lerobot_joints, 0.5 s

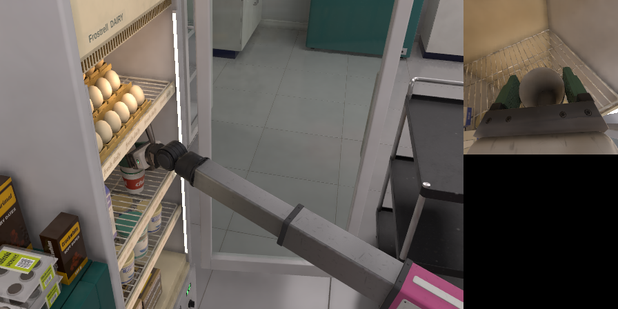R joints -70 99 265 265 1 -28 -1, 364 1155 1025, 32 89 -33, 94 -34 0, 72. Camera -713 586 1821, 81 18 -56, 24 -97 2
{"j1.pos": -69.7, "j2.pos": 99.1, "j3.pos": 265.0, "j4.pos": 265.0, "j5.pos": 1.1, "j6.pos": -28.4, "j7.pos": -0.9, "grip.pos": 77}

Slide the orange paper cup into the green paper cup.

{"j1.pos": -69.7, "j2.pos": 99.0, "j3.pos": 265.4, "j4.pos": 265.4, "j5.pos": 1.0, "j6.pos": -28.6, "j7.pos": -0.9, "grip.pos": 75}
